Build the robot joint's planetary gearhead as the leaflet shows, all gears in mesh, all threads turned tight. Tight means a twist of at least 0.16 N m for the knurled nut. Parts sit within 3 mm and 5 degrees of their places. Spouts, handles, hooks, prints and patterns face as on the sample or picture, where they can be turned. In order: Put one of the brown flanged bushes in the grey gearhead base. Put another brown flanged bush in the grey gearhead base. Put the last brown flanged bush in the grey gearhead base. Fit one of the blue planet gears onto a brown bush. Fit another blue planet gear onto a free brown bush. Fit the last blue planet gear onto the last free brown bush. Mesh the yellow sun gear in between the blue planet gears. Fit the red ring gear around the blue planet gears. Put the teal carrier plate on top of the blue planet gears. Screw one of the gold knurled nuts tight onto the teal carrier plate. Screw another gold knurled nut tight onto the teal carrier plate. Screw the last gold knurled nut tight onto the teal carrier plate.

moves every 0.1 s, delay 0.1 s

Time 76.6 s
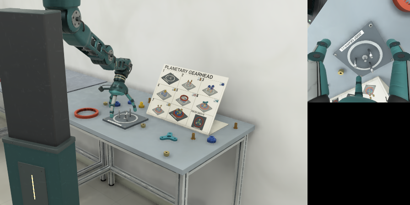C520 R460671687500600500538500593148t500416653i573542653m427542653e446588646

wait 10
R501498504502498500500t500506500i495497500m505497500
R502496508503495500500t500512500i490494500m510494500
R504494514506490499500t500511500i490494500m510494500
R506491518508487499500t500509500i491495500m509495500
R506490519508484500500t500506500i491495500m509495500
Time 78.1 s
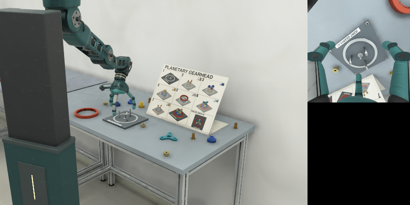C520 R461669691500600506528494596128t500428653i562536653m438536653e445588646

R505489520507483499500t500505500i491495500m509495500
R505489519507483499500t500505500i491495500m509495500
R504490517506483499500t500507500i491495500m509495500
R504490514505483499500t500508500i491495500m509495500
R503490513504482498500t500508500i490494500m510494500
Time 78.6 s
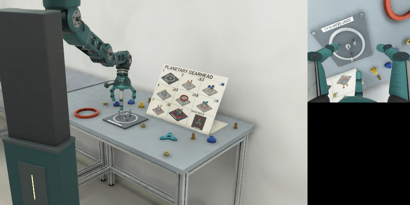C520 R464664701498598518499482598101t500437653i549529653m451529653e445586647

R503490511503482498500t500508500i490494500m510494500
R503490510502482498500t500508500i490494500m510494500
R504491508502483498500t500508500i496497500m504497500
R504491508501482498500t500509500i496498500m504498500
R504491506500482498500t500507500i499499500m501499500
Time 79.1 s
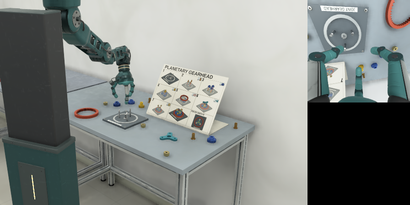C520 R466659706494598521467478592074t500450653i537522653m463522653e444585648

R503491506499482498500t500508499i487493497m513493497
R504492504499482497500t500502500i499499500m501499500
R504491504498482497500t500504499i496498499m504498499
R504491502498483497500t500502500i505503501m495503501
R505490503497483497500
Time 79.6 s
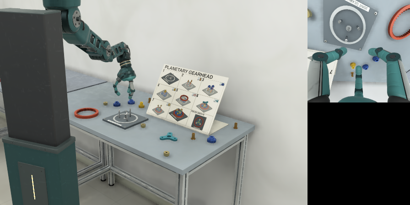C520 R468654708492598516439482577060t500458652i532518652m468518652e443583650

R506491501496483496500
R507490502496482496500
R507489501496483496500
R507489501496483496500
R507489501495484495500
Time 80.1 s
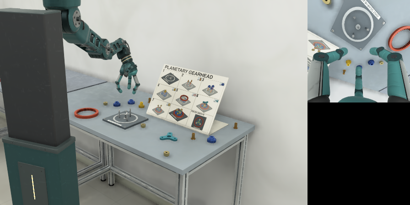C520 R471649709494599508419491558065t500459652i535520653m465520653e442582651

R507491501495486495500
R506493501496489496500
R504497500498493498500
R502499500499497499500
hold
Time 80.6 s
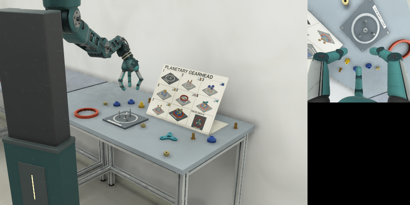C520 R474645709500600500407500538065t500459652i535520653m465520653e441581652

hold
hold
B503500502
B512500508
B526500517
